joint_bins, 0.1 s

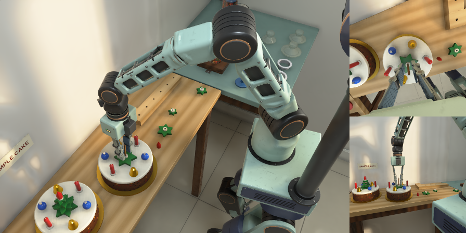R joints -35 27 -22 106 13 49 21, 478 145 110, 0 1 -100, -25 -97 -1, 24. Torso joints 390. Camera 130 708 1018, 20 -63 -75, -95 -31 1

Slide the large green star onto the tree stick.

127 121 126 124 124 138 131 45 128
